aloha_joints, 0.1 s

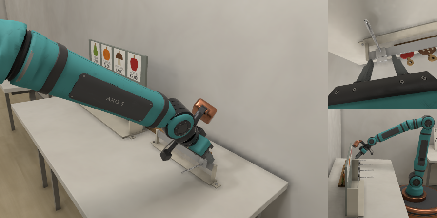R joints 25 -9 127 13 21 -16, 617 -246 848, 63 -21 -75, 33 95 0, 52. Camera -36 -448 1271, 81 45 -38, 50 -86 7
[0.445, -0.154, 2.214, 0.220, 0.363, -0.287, 0.47]

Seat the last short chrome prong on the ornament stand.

[0.442, -0.153, 2.215, 0.216, 0.360, -0.281, 0.47]
